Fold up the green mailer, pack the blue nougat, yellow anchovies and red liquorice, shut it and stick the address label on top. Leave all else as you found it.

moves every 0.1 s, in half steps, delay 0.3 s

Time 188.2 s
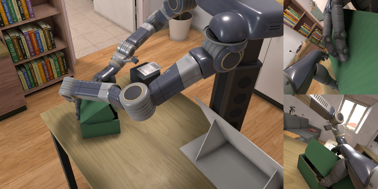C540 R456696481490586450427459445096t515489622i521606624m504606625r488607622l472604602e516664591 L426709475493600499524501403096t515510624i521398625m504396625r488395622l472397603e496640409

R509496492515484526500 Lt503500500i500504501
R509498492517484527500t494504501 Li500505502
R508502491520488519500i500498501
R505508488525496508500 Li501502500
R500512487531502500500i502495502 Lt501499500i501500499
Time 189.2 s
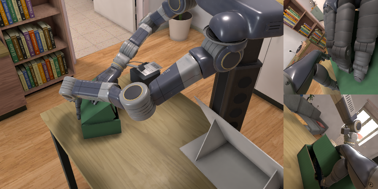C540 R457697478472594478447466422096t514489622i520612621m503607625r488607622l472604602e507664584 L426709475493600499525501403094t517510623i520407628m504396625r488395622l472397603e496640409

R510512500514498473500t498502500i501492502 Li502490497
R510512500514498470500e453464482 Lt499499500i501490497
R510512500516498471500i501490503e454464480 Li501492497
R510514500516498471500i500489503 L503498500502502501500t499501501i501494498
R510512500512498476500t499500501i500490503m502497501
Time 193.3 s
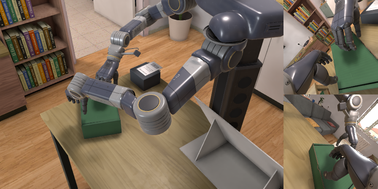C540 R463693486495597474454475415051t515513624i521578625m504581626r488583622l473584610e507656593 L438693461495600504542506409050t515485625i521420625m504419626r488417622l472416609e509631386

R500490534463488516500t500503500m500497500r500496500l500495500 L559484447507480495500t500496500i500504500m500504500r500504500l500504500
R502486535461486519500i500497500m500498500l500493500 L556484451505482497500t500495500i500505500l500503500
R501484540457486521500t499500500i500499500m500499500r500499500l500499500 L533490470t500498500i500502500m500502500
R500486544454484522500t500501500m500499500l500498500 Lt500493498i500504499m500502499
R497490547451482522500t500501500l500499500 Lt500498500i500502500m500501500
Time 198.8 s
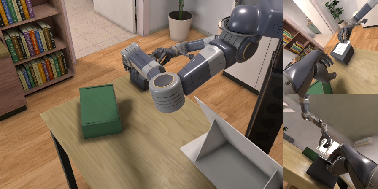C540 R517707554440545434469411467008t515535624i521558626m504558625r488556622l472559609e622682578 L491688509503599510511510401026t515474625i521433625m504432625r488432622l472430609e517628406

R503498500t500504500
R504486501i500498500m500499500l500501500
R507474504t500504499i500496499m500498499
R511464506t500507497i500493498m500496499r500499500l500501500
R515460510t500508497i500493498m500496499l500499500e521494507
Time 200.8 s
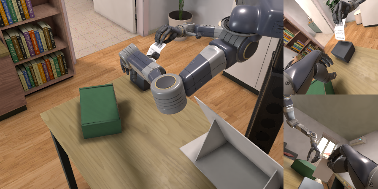C540 R520675555437543436463410476000t515544623i521555625m504556625r488554621l472553609e634680579 L487688504502599510515509402026t515474625i521433625m504432625r488432622l472430609e518629405

R436480421509524486500e425466578 L434502423497482500500e516500484
R452482439506520492500 L452502439497486500500
R469480456504512498500 L468500460497490500500
R477484468501510498500 L477500471498492499500
R477486471503510497500 L477500471498494499500
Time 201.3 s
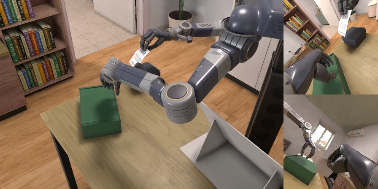C540 R501669533432557454447418478000t515544623i521555625m504556625r488554621l472553609e622677589 L468689482502600508532507406026t515474625i521433625m504432625r488432622l472430609e525630397

R476488470503510497500 L479500469499494502500
R468492460504510498500 L471502460499490502500e497496500
R452500442503512500500 L452502439498486499500e495496503
R437508425502510504500 L437502425497482497500e491500508
R432520418498506509500e417536421 L432504418498480499500e490502510
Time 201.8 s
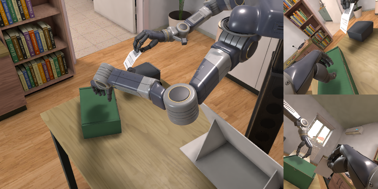C540 R493666524430560461443420481000t515544623i521555625m504556625r488554621l472553609e595651611 L461690473502600507539506408026t515474625i521433625m504432625r488432622l472430609e527631396

R431530420494504513500e436550411 L444502430497484500500
R434534423494504516500e447548404 L471498463
R437536422496502515500e448534400 L494496492499498502500
R434534423496502515500e444518395
R434536423494502516500e442504388
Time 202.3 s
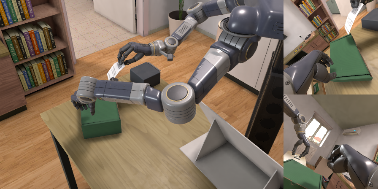C540 R475671504424555465447417486000t515544623i521555625m504556625r488554621l472553609e571654594 L445691454503600506553504415026t515474625i521433625m504432625r488432622l472430609e525630397

R437534425494502513500e446492383
R445528434495502512500e458486388
R471516463498500509500 L504498501
R494504492
hold
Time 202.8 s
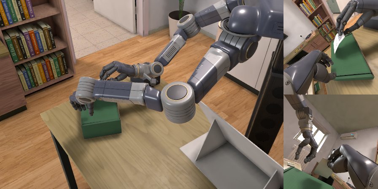C540 R456680482417543464457410491000t515544623i521555625m504556625r488554621l472553609e556658566 L444691454503600506553504415026t515474625i521433625m504432625r488432622l472430609e525630398

hold
hold
R503504500
R507520498
R513536500
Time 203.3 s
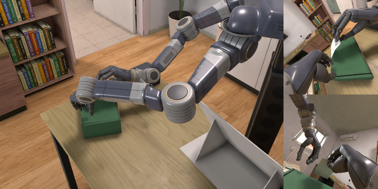C540 R454681480416540464460409491000t515544623i521555625m504556625r488554621l472553609e553657557 L445691454502600506553504415026t515474625i521433625m504432625r488432622l472430609e525630397

R516542503
R517540504 L501500508
R520538504 L495508537
R521532507 L490516569
R518532507 L488520586
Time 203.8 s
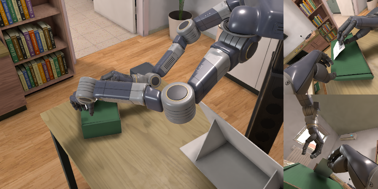C540 R456689479416541464460409491000t515544623i521555625m504556625r488554621l472553609e555659554 L445691454502600506553504415026t515474625i521433625m504432625r488432622l472430609e525630397

R516530506 L486522587500498500500e461506551
R512520502t502509497m501495498 L490522572
L492520553
L497522529
Rt501507497i499495498m500497498 L501522511
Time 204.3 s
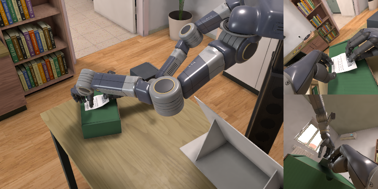C540 R460699481416541464460409491000t515544623i521555625m504556625r488554621l472553609e557663552 L441696473503600506553503415026t515474625i521433625m504432625r488432622l472430609e518632407

Rt500502499i500498499m500499499 L503524500
Rt500499500i500501500m500501500r500501500l500501500 L504522501
Rt500498500i500502500m500503500r500503500l500503500 L504518501
Rt500497500i500504500m500504500r500504500l500504500
Rt500496500i500505500m500505500r500505500l500505500
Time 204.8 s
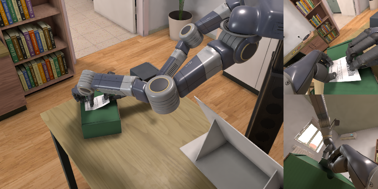C540 R460698480416541464460409491000t516543623i521555625m504555624r488554621l472553609e558663552 L440702478502600506554504416026t515474625i521433625m504433625r488432622l472430609e515635412

Rt500488500i500508500m500507500r500508500l500509500
Rt500486500i500506501m500506501r500507501l500507500 Lt499499499
Rt500487500i500504501l500508500
Rt499492500
R504498501t499495500i500502500m500502500r500502500l500504500 Lt499500500m500499501
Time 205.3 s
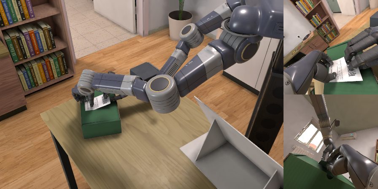C540 R460698480416541464460409491014t515533624i521562625m504563624r488562621l472561609e558663551 L440702478502600506554503416027t515474625i521433625m504433625r488432622l472430609e515636413

R519500508e503500518 Lt500495499i500503499m500500501
R537500515t500494500i500504500m500504500r500504500l500504500e511508540 Lt500490498i500505499m500501500
R537492531501498496500t500485499i500511500m500511500r500511500l500512500e515508567 L504516498t499486497i500507498m500502499
R527480546505494491500t500482499i500512500m500512500r500511500l500513500e517498586 Lt498489498i500505499m500501500
R508466563509488489500t500483499r500509500e512478598 L505502497t499497500i500501500m500499501
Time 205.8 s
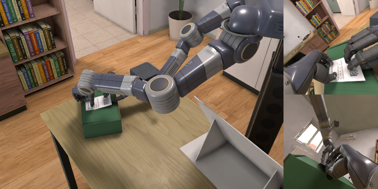C540 R462698481416540464460409491027t515524624i521566625m504567625r488567622l472568609e558663552 L440702478503600506553504416024t518474623i521434625m504434625r488432622l472430609e515636413

R492458576511486486500t499488499e505460600 L510488498t498507502i500495501m500497502r500499500l500499500
R484452583513484485500r500502500e502444595 L532486503t498513503i500491502m500495502r500498500l500498500
R484450583513484485500t499500500e500432585 L556488510t499513502
R485450581511484486500t499503501e494420573 L549504509i500495501
R485454578511486486500t500505501e492410560 L526518506t500504501m500498500r500499500l500499500
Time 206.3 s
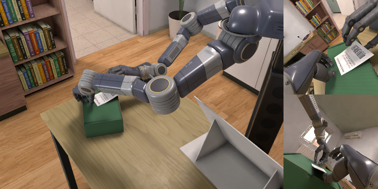C540 R464691496423550461453414482059t515505623i521579626m504579625r487579622l472582609e561660575 L441702479503600506553504415016t516466622i521437624m504434625r488431622l472429609e515636412

R488470555509490489500t500506501 L510508503t500503501i500497500m500497500r500497500l500497500
R495488522t501506501 L510490503t500503501
Rt500505501 L533488507e506482484
Rt500504500 L561490511
R506496499t500503500 L555506509
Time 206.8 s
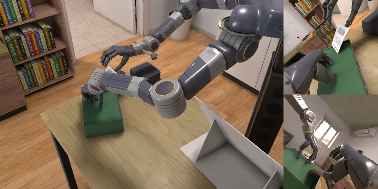C540 R461681514434563458447422467054t515510624i521579626m504579625r487580622l472582609e560640593 L449702480503600506553504416033t514477624i521429626m504429625r488428622l473426609e519635407

Rt500503500 L526520506
L507520504
Rt500501500 Lt500499500
hold
Rt500499500 Lt501499500
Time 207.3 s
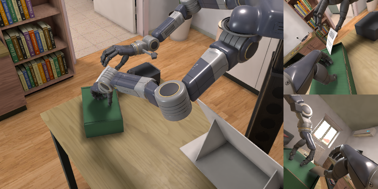C540 R461681514434562458447422467049t515515624i521579626m504579625r487580622l472582609e560639593 L459702482502600506554504416037t514480625i521428626m504428625r488427622l473425609e522632402

Lt501498500
hold
Rt500499500
L503504500t501506500i500493500m500492500r500493500l500493500
Rt500499500 L503488500t501507500m500490500
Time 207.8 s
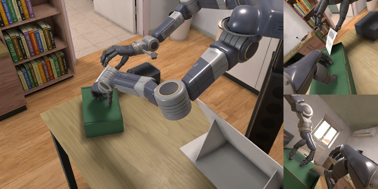C540 R461681514434562458447422467049t515515624i521579626m504579625r487580622l472582609e560639593 L459702482503600505554503416037t514480624i521428626m504428625r488427622l473425609e521632402

L502470481t502508500m500490500
L505456444t500504500m500497500e524480468
L506454420t500501500m500502500e538480457
Rt501499500 L507456413t499499500e542486459
L506458414
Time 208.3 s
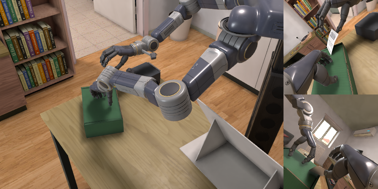C540 R460681514434563458447422467049t515515624i521579626m504579625r487580622l472582609e560639593 L458699479503600506553503416052t516486624i521421626m504418625r488421622l473418609e522631401

L505458416
L506458414
L506458414e533482475
L505468434e524486483
Rt499500500 L504484470
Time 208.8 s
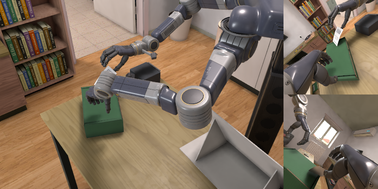C540 R461681514434562458447422467050t516514624i521579626m504579625r487580622l472582609e560639593 L460687455502600506553504416050t515486624i521421626m504420625r488420622l473418609e534627389

hold
hold
hold
Rt500501500
hold
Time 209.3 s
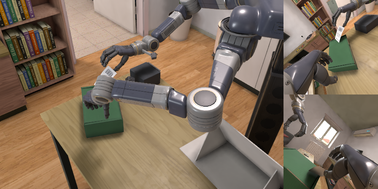C540 R461681514434562458447422467050t515514624i521579625m504579625r487580622l472582609e560639593 L460682444503600506553504416050t515486624i521421626m504420625r488420622l473418609e540625385

L503498503
hold
L503498503
hold
hold
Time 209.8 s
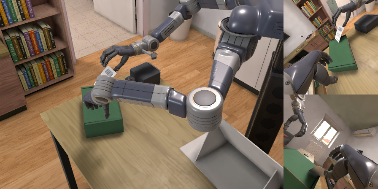C540 R461681514434562458447422467050t515514624i521579626m504579625r487580622l472582609e560639593 L460682444503600506553504416050t515486624i521421626m504420625r488420622l473418609e540625385

R504500501r500497500l500497500
R504502501t500505500i500497500m500499500r500494500l500494500
R504504501t501510499i500495500m500498500
R504506501
R504506501t501510498i499495499m500497499
R504504501t500503499i500498499m500499499
R506504502t500504499i500498499m500499499
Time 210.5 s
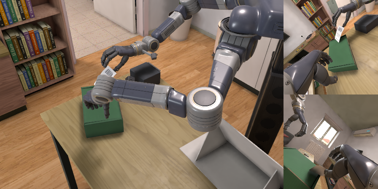C540 R461682514434562458447422467044t515519624i521576626m504578625r487575622l472577609e560640593 L460682444503600506553504416050t515486624i521421626m504420625r488420622l473418609e540625385

R506504502t499499500i500501500m500500501
R504504501t500502500i500499500m500499500
R504504501t500498500i500501500m500500501
R504504501t500502500i500499500m500499500
R503504503t500498500i500501500m500501500
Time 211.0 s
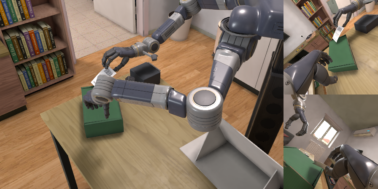C540 R461683514434562458447422467032t516527623i521572624m504576624r487574622l472576609e560641593 L460682444503600506553504416050t515486624i521421626m504420625r488420622l473418609e540625385

R505502504t500502500i500499500m500500499
R506502502t500498501i500501501m500501500
R506502502t500502500i500499500m500499500
R506502502t500498500i500501500m500501500
R506502502t500502499i500499499m500499500
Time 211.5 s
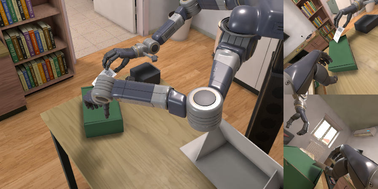C540 R462685514434563458447422467032t516527623i521572625m504576625r487574622l472576609e561641593 L460682444503600506553504416050t515486624i521421626m504420625r488420622l473418609e540625385

R506504502t500498500i500501500m500501500
R506504502t500502500i500499500m500499500
R505502504t500502500
R506500502t500508499i500494500m500494500r500497500l500497500
Rt500507499i500494500r500494500l500494500
